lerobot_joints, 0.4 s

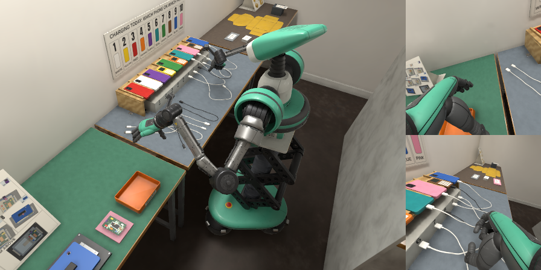R joints 93 64 -92 122 46 -107 155, 495 -314 130, 43 -2 -90, -4 -100 0, 12, tips 17 28 106, 18 66 107, 7 44 74, -10 41 66, -21 39 59. L joints 6 54 33 124 53 -96 36, 436 428 203, 7 -16 -98, -91 -42 0, 96, tips 15 12 123, 21 -106 124, 4 -106 125, -13 -107 122, -28 -104 102. Torso joints 228. Base. Camera -71 1033 1014, 28 -64 -72, -89 -46 6
{"right_j1.pos": 92.8, "right_j2.pos": 63.7, "right_j3.pos": -92.1, "right_j4.pos": 122.3, "right_j5.pos": 45.6, "right_j6.pos": -107.4, "right_j7.pos": 155.2, "right_grip.pos": 12, "right_thumb_x.pos": 17.3, "right_thumb_y.pos": 28.2, "right_thumb_z.pos": 106.0, "right_index_x.pos": 17.6, "right_index_y.pos": 65.6, "right_index_z.pos": 107.5, "right_middle_x.pos": 6.6, "right_middle_y.pos": 43.9, "right_middle_z.pos": 74.2, "right_ring_x.pos": -9.7, "right_ring_y.pos": 40.6, "right_ring_z.pos": 66.3, "right_little_x.pos": -21.1, "right_little_y.pos": 38.7, "right_little_z.pos": 59.4, "left_j1.pos": 5.6, "left_j2.pos": 53.8, "left_j3.pos": 32.7, "left_j4.pos": 124.3, "left_j5.pos": 53.3, "left_j6.pos": -96.0, "left_j7.pos": 36.4, "left_grip.pos": 100, "left_thumb_x.pos": 15.1, "left_thumb_y.pos": 12.0, "left_thumb_z.pos": 123.1, "left_index_x.pos": 21.1, "left_index_y.pos": -105.7, "left_index_z.pos": 124.2, "left_middle_x.pos": 4.0, "left_middle_y.pos": -106.2, "left_middle_z.pos": 125.3, "left_ring_x.pos": -12.5, "left_ring_y.pos": -106.9, "left_ring_z.pos": 121.5, "left_little_x.pos": -28.1, "left_little_y.pos": -104.4, "left_little_z.pos": 102.2, "t1.pos": 227.8, "forward.pos": 0.0, "left.pos": 0.0, "turn_left.pos": 0.0}

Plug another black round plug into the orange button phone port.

{"right_j1.pos": 92.9, "right_j2.pos": 63.0, "right_j3.pos": -92.0, "right_j4.pos": 122.2, "right_j5.pos": 45.8, "right_j6.pos": -108.1, "right_j7.pos": 155.4, "right_grip.pos": 13, "right_thumb_x.pos": 17.3, "right_thumb_y.pos": 28.3, "right_thumb_z.pos": 105.8, "right_index_x.pos": 18.0, "right_index_y.pos": 65.6, "right_index_z.pos": 107.3, "right_middle_x.pos": 6.6, "right_middle_y.pos": 44.1, "right_middle_z.pos": 73.6, "right_ring_x.pos": -9.7, "right_ring_y.pos": 40.6, "right_ring_z.pos": 66.3, "right_little_x.pos": -20.8, "right_little_y.pos": 38.8, "right_little_z.pos": 59.5, "left_j1.pos": 5.2, "left_j2.pos": 53.3, "left_j3.pos": 33.4, "left_j4.pos": 123.7, "left_j5.pos": 53.4, "left_j6.pos": -95.7, "left_j7.pos": 35.5, "left_grip.pos": 100, "left_thumb_x.pos": 15.1, "left_thumb_y.pos": 12.0, "left_thumb_z.pos": 123.1, "left_index_x.pos": 21.1, "left_index_y.pos": -105.7, "left_index_z.pos": 124.2, "left_middle_x.pos": 4.0, "left_middle_y.pos": -106.2, "left_middle_z.pos": 125.3, "left_ring_x.pos": -12.5, "left_ring_y.pos": -106.9, "left_ring_z.pos": 121.5, "left_little_x.pos": -28.1, "left_little_y.pos": -104.4, "left_little_z.pos": 102.2, "t1.pos": 227.8, "forward.pos": 0.0, "left.pos": 10.7, "turn_left.pos": 0.0}
